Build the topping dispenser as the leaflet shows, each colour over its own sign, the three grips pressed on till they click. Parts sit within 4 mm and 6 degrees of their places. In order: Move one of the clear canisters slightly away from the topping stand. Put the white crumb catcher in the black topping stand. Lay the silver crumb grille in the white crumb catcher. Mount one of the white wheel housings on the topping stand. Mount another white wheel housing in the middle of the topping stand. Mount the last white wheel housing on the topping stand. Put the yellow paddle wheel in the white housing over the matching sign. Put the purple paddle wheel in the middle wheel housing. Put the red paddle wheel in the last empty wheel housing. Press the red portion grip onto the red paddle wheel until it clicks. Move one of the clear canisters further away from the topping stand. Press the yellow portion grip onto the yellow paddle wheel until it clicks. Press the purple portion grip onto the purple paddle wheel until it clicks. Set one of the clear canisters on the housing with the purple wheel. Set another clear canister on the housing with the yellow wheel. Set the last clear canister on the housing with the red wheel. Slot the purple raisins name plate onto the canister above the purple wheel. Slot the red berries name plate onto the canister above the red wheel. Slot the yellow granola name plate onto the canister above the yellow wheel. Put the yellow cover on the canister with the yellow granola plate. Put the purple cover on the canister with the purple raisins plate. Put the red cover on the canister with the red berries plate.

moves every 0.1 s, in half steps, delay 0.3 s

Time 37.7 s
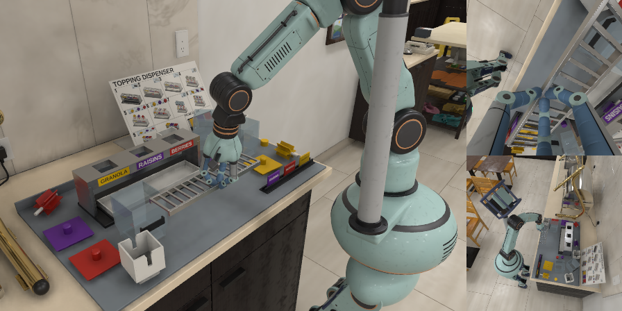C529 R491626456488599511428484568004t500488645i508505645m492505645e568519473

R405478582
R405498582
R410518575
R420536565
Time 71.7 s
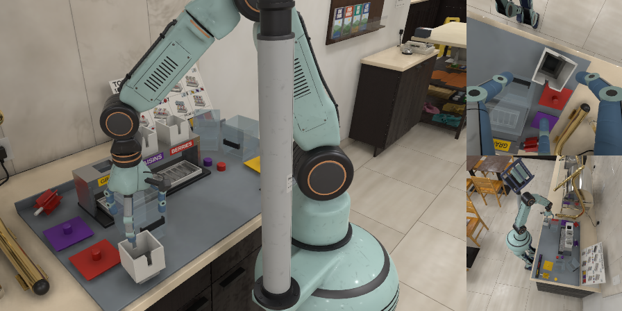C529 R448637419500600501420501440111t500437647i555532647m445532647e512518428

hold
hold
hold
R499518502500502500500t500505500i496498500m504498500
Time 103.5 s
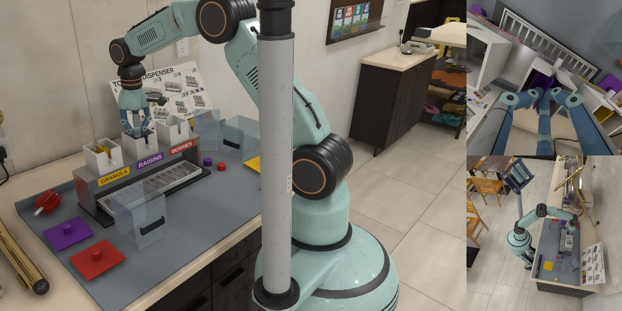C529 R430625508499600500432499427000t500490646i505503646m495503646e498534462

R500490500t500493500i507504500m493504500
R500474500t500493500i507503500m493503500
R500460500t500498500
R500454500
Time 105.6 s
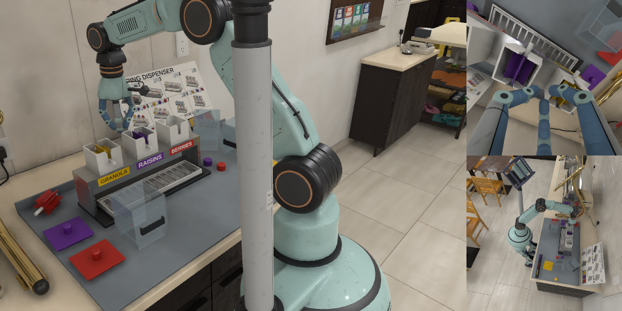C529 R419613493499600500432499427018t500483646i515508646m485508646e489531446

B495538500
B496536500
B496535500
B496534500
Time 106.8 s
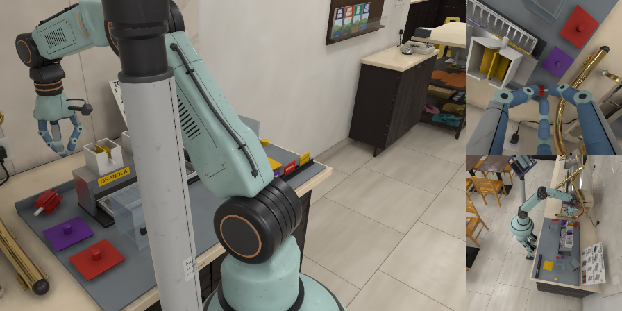C529 R393613460499600500432499427018t500483646i515508646m485508646e464531413

hold
hold
hold
hold
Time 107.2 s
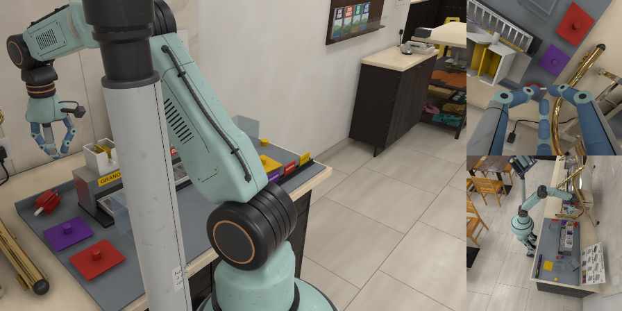C529 R392613458499600500432500427018t500483646i515508646m485508646e462531411

hold
hold
R488508510500508500500
R474518520500516500500
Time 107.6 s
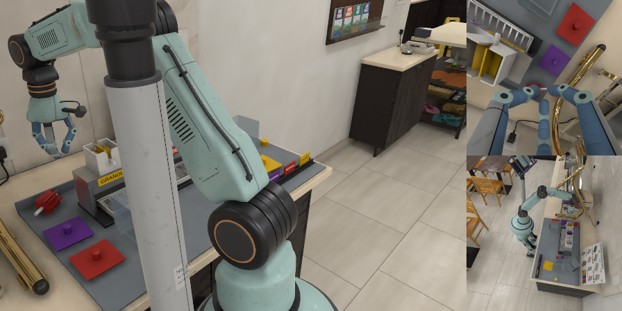C529 R392613458499600500432499427018t500483646i515508646m485508646e462531411

R462540530500530500500
R456560534500542500500
R452574536500554500500
R452580536500562500500
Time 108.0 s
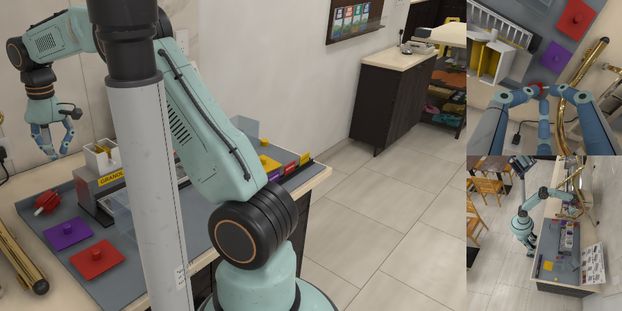C529 R388616461499600500426499433018t500483646i515508646m485508646e460534413

R454586537502568501500
R454586537502568501500
R459584533502560501500
R463578528501548503500
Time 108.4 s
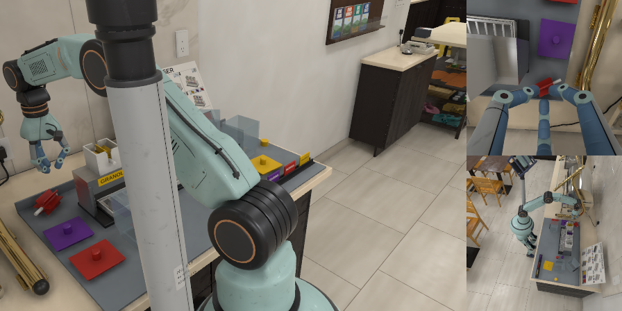C529 R378632469500600499405500469018t500483646i515508646m485508646e449549421

R474566520501534503500
R485550512500522500500
R493526505500510500500
hold
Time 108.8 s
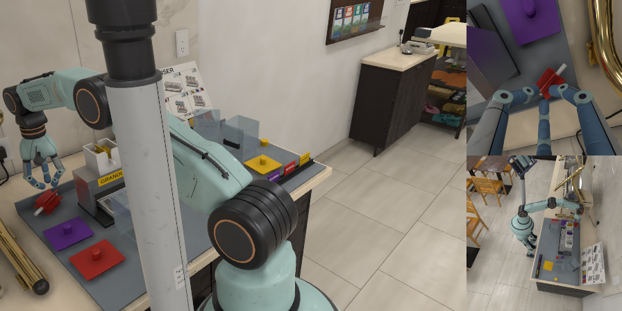C529 R370650476500600500401500510018t500483646i515508646m485508646e440568427

hold
hold
hold
R498512499
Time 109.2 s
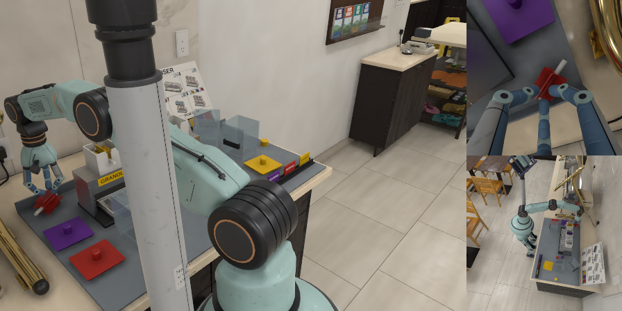C529 R368654477500600500401500517018t500483646i515508646m485508646e438575428

R496522498502502501500
R496526498
R498522499
R500514500
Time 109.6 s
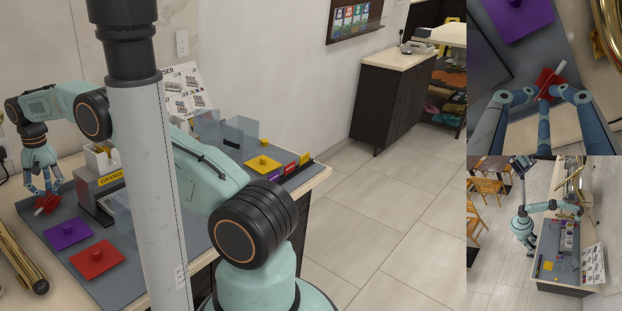C529 R368656477500600500401500517018t500483646i515508646m485508646e438576428

R500506500
hold
hold
Rt500505500i497498500m504498500
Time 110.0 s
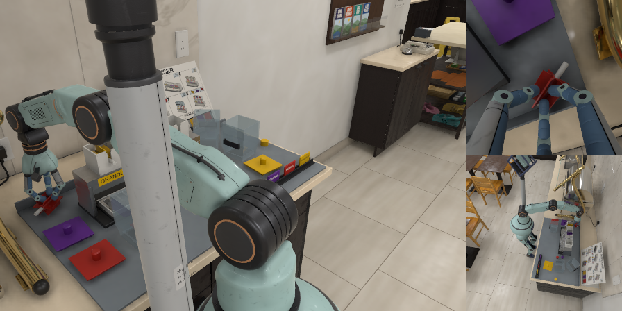C529 R368660477500600500402500518018t500483646i515508646m485508646e437577428

hold
Rt500505500i497498500
Rt500500499i496498500m504498500
Rt500499500m504497500
Ri496497500m504497500
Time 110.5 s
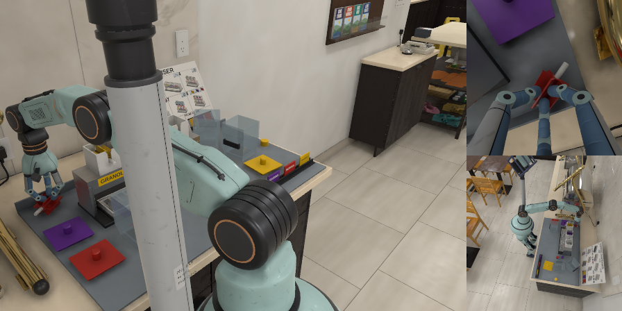C529 R368660477500600500402499518012t500486647i513507646m488507647e437577428

Ri496497500m505497500
Ri496497500m505496500
Ri495497499m505496499
Rt500503499i498498499m502498499
Rt500514493i485491490m515490489
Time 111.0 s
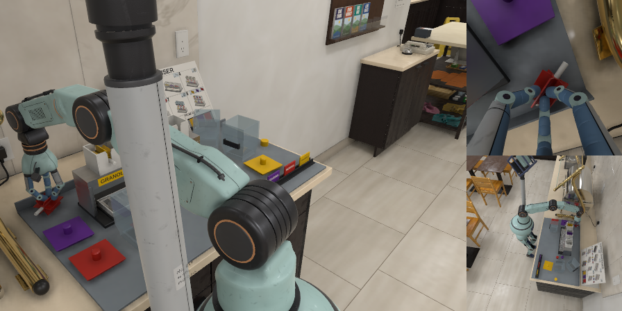C529 R368660477499600500402499518009t500484647i509506647m492506647e437577428

Rt500525486i474484478m528483476
Rt500531479i466480466m534479464
Rt500529480i468480468m533479466
Ri468480468m533479466
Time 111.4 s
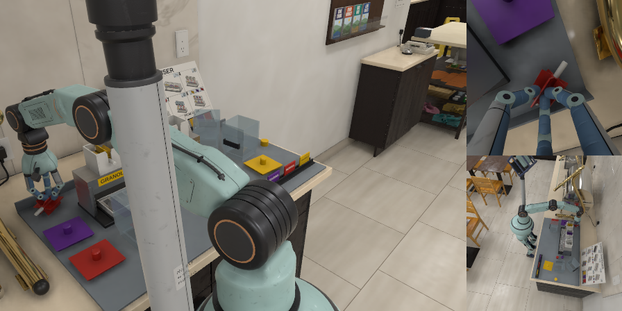C529 R368660477499600501402499518004t500485647i506504646m495505647e437577428

Rt500526482
Rt500525483
R504502500
R504476500499498497500
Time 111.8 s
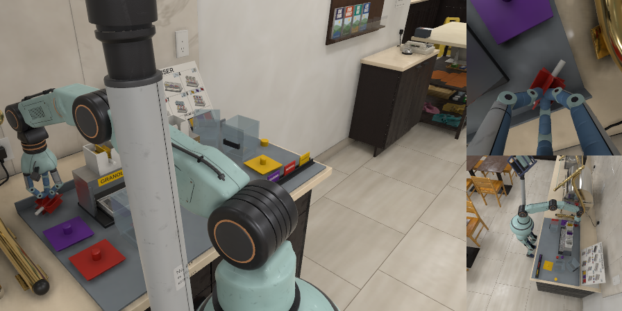C529 R367659477499600501402498518000t500490645i505505646m496505646e437576428

R504442500
R504408502500492500500
R506390505500486500500
R518386514502482501500
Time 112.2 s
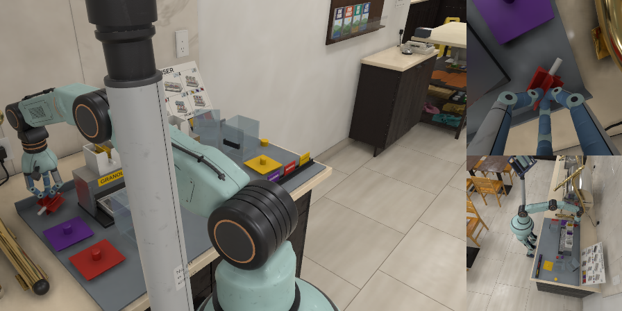C529 R368658477499600500402499517000t500491644i505504645m496504646e438576428

R532390521502480501500
R548396529502478501500
R560402537503476499500
R569412544503474499500
